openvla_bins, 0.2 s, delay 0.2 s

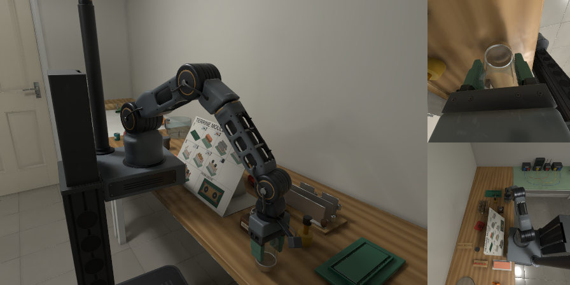R 141 282 717, -2 95 31, -84 16 -52, 57. Base. Camera 1364, 2 -95 -31

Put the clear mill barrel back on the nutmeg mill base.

129 96 124 128 126 127 127 128 128 128
